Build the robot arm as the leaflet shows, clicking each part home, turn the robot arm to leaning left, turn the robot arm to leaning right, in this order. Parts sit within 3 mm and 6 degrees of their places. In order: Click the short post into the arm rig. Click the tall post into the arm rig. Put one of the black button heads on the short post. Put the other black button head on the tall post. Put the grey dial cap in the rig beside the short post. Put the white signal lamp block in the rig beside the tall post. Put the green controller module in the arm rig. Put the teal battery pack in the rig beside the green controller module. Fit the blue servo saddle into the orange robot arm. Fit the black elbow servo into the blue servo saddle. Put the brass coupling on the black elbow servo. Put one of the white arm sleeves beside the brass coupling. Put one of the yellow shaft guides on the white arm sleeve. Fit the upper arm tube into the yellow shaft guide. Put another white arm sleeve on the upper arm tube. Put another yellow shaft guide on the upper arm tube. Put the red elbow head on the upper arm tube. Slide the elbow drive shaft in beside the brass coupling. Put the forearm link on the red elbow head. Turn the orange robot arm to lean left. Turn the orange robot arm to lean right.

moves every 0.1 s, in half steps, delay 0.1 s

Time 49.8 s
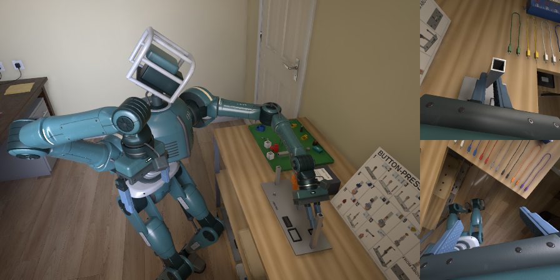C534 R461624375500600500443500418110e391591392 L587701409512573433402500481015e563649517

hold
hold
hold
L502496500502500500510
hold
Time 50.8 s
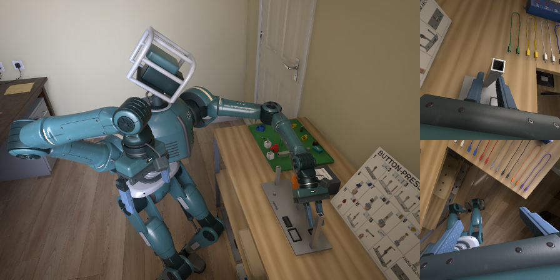C534 R461624374500600500443500418110e391590392 L587698411512574433402500481025e564648520

L493456539
L492442547502498500500
L492430555508492501500
L496418558510490502514
L498412559512488502500
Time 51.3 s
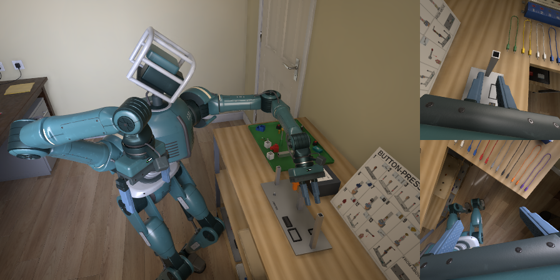C534 R461624375500600500443500418110e391590392 L585681424515576437403500477028e565638533

L502418567511488504500e492446545
L508434583511488504500e490456555
L513452596511488504500
L516472604513488504500
L519488609513488504500
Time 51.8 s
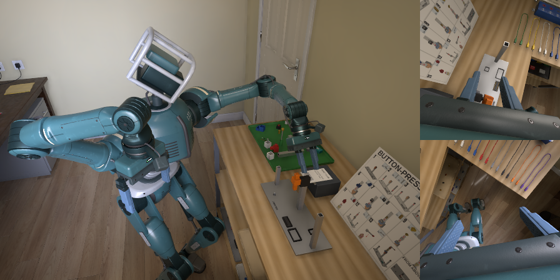C534 R461624375500600500443500418110e392591392 L587665448519583447406500465039e562629549

L521496609511488504500
L521500611511488506500
L521502609511488506500
L521502609513488506500
L521502611513488506500
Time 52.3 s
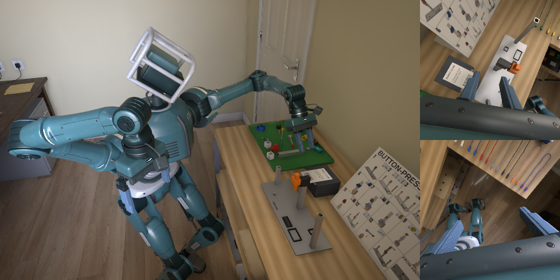C534 R461624375500600500443500418110e392591392 L592665475521588457410500456039e557631566

L521500611511488506500
L523500612511488506500e466510555
L521500609511488506500e467506547
L521500609511488506500
L521504609511488506500
